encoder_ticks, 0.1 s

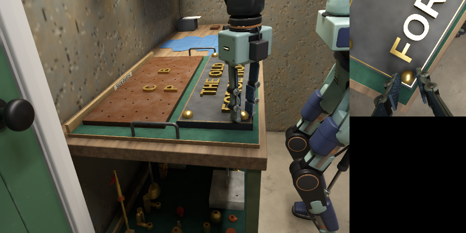R joints -49 48 13 84 -13 50 -68, 340 484 904, 1 -1 -100, -72 -70 0, 31. Torso joints 396. Base. Camera 318 1087 1202, 26 -85 -46, -96 -25 -9
1490,2598,2196,2998,1895,2614,1279,31,396,0,0,2048

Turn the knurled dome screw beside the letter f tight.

1527,2608,2255,2995,1839,2626,1013,31,397,0,0,2048
